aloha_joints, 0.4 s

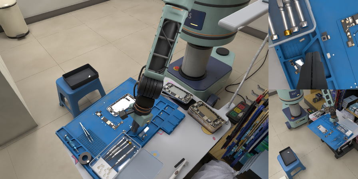R joints -20 89 -2 60 -22 13 -138, 706 206 429, 34 -1 -94, -1 -100 1, 0. Torso joints 15. Camera 945 521 1083, -44 -55 -71, -77 63 -1
[-0.358, 1.557, -0.042, 1.044, -0.380, 0.234, -2.416, 0.00, 0.015]

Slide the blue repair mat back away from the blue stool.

[-0.360, 1.581, -0.040, 1.015, -0.382, 0.240, -2.413, 0.00, 0.015]
